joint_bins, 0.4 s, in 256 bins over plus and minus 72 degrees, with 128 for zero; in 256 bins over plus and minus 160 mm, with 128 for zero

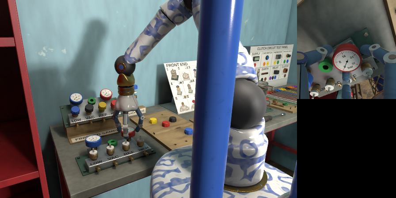R joints 12 36 45 115 -37 44 -165, 439 170 54, 0 0 -100, -76 -65 0, 61, tips 0 -39 146, 33 19 146, -34 19 146. Torso joints 513. Base. Camera -306 328 407, 91 -30 -29, -31 -95 -1

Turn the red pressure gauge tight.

128 128 128 128 128 128 128 90 128 134 128 127 127 128 132 126 128 128 128 128 128
